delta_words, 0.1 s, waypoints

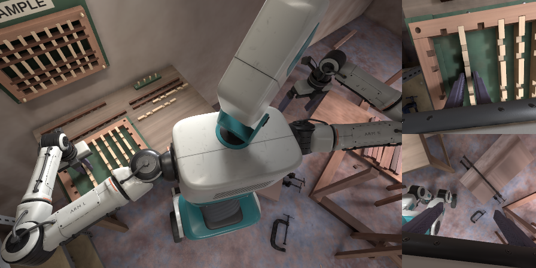R 453 690 512, 0 100 0, 97 0 24, 128. L -413 898 297, 0 100 1, 79 -1 62, 21. Base. Camera 1729, 8 87 48, 100 -9 0

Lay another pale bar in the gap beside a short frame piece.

R up 1 L up 20 tipaway 0 B500500500
